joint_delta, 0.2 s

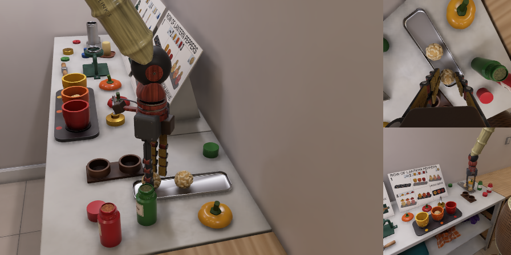R joints -1 24 31 94 0 30 31, 580 9 50, 0 0 -100, -50 -87 0, 41. Torso joints 297. Camera 478 -724 630, 22 83 -52, 97 -23 4

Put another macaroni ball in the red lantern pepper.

R497486495507500512503492
